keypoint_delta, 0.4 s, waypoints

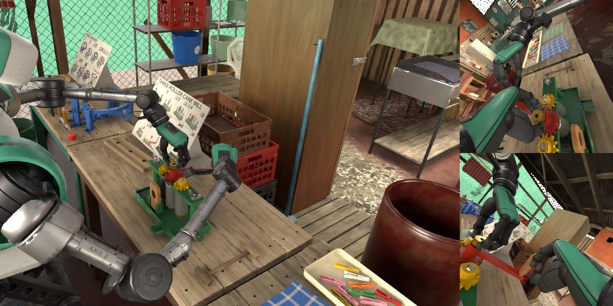R 7 617 1010, -4 77 63, -5 -63 77, 8, tips 15 36 124, 23 58 125, 7 58 125, -10 40 66, -21 39 60. L -133 641 1032, 0 100 0, -91 0 42, 22, tips 16 -30 124, 24 -66 125, 6 -67 124, -10 -40 60, -21 -40 54. Base. Camera 840, 4 49 87, 100 -8 0

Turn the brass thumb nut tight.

R500500499500499501500499501t500500500i500499500m500499499r500500499l499500499 L500500499531501507473500489t500485495i499508498m500507498r500499497l500499498
